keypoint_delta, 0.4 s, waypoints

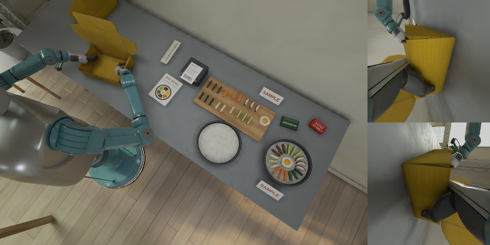R -372 1023 618, 23 65 73, -94 -4 33, 8, tips 12 31 124, 20 54 123, 1 54 126. L -605 1024 705, 24 67 71, -95 1 32, 18, tips 14 -40 123, 21 -76 125, 5 -69 124. Base. Camera 1066, -4 96 26, 100 5 0

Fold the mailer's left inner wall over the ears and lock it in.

R505470500512509488472504503t501490500i500516502m500515499 L501516496518494499485495510t502489497i500502500m500503500 B500500500
